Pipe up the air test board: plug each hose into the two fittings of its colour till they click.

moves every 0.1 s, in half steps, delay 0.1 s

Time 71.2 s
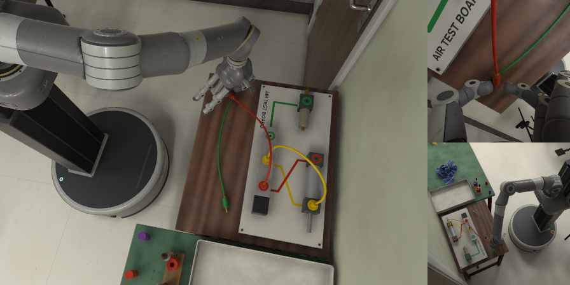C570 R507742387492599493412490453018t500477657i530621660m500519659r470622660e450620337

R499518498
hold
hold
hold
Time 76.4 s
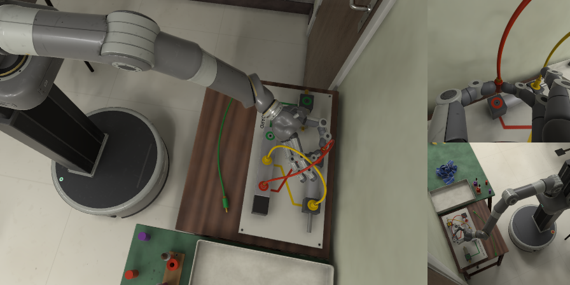C570 R573719325577529443440500420009t500482658i530594676m500514660r470595676e455626351

hold
hold
R501516502501498502500
R501530502
R500536500
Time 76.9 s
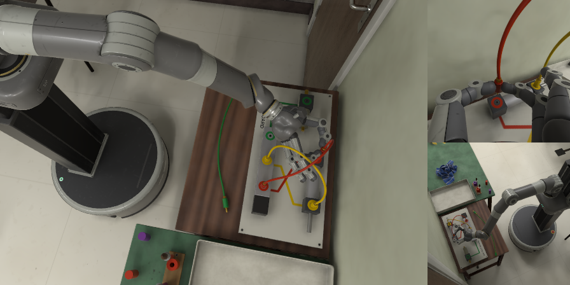C570 R573720325577529443440500420009t500482658i530594676m500514660r470595676e455627351

R500530500
R498524501
R498516501
R500512500
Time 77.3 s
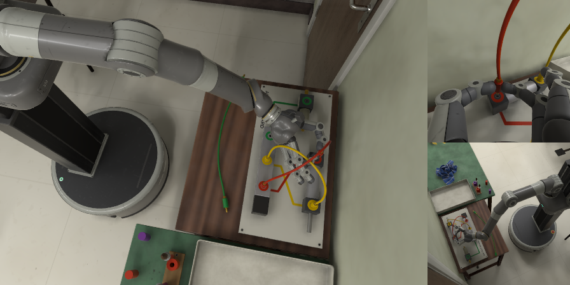C570 R573727325577529443441500419009t500482658i530594676m500514660r470595676e455632352

R502508499
R502508499
R500506500
R499506498
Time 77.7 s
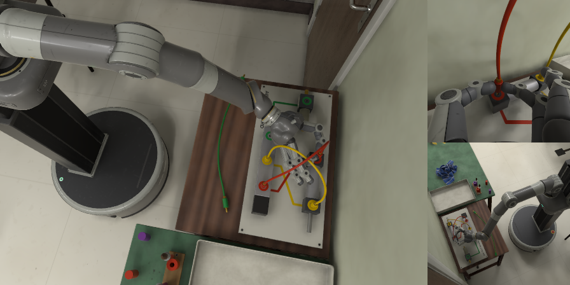C570 R573729325577529443441500419009t500482658i530594676m500514660r470595676e456635352

R499506498
hold
hold
R500502500
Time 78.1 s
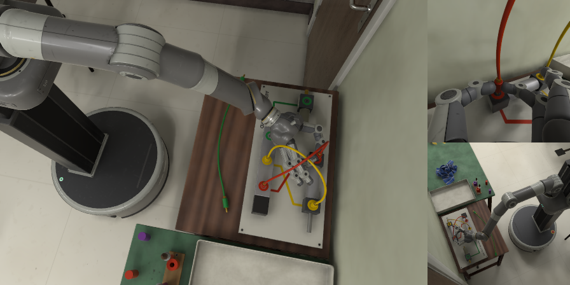C570 R573730325577529443441500419009t500482658i530594676m500514660r470595676e456636352

R500506500
R500508500
R501508502
R499508503
